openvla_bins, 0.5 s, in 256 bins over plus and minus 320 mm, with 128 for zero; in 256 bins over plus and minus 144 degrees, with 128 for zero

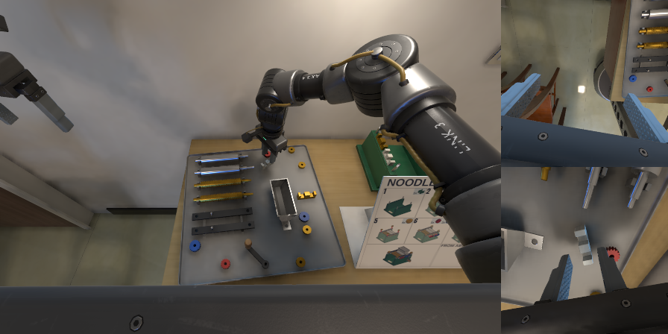R 66 -41 766, 0 56 83, -59 -67 46, 34. L -402 -87 396, 0 57 82, 99 14 -10, 110. Base. Head 0 56. Camera 673, 0 -57 -82

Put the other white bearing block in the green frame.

127 132 134 128 128 128 80 128 128 128 128 128 128 255 128 128 128 128 128
